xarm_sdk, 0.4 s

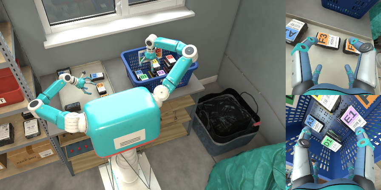R 421 -354 239, 2 3 -100, -99 16 -2, 126, tips 0 -73 123, 73 0 123, 0 73 123, -73 0 123. L 494 101 107, 0 -74 -67, -50 -58 64, 100, tips 0 56 123, 56 0 123, 0 -57 123, -57 0 123. Base. Camera -848 212 1447, 62 -25 -75, -37 -93 0
right.set_servo_cartesian([421.0, -353.8, 238.9, -179.1, 1.8, -99.2])
right.set_gripper_position(850)
right.move_thumb(0.0, -73.2, 123.0)
right.move_index(72.7, 0.0, 123.0)
right.move_middle(0.0, 72.7, 123.1)
right.move_ring(-72.6, 0.0, 123.1)
left.set_servo_cartesian([494.2, 100.9, 107.1, 136.3, -21.6, -21.4])
left.set_gripper_position(673)
left.move_thumb(0.0, 56.4, 122.9)
left.move_index(56.4, 0.0, 123.0)
left.move_middle(0.0, -56.9, 123.0)
left.move_ring(-56.7, 0.0, 122.8)
base.move(0.0, 0.0, 0.0)

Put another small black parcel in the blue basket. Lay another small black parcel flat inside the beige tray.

right.set_servo_cartesian([449.4, -245.9, 258.0, -177.6, 2.1, -58.0])
right.move_thumb(0.0, -73.8, 123.0)
right.move_index(73.1, 0.0, 122.8)
right.move_middle(0.0, 73.5, 123.0)
left.set_servo_cartesian([446.8, 177.4, 138.8, 154.5, 2.6, 5.3])
left.move_thumb(0.0, 57.1, 122.7)
left.move_index(56.9, 0.0, 122.5)
left.move_middle(0.0, -56.7, 123.1)
left.move_ring(-56.7, 0.0, 122.3)
